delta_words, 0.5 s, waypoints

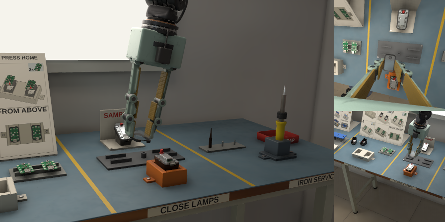R -57 247 939, -16 99 -7, 89 17 42, 41. Camera 350, 1 21 98, 100 -4 0

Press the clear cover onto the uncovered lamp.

R right 62 near 72 tipaway 3 ccw 1 tipright 8 close 9
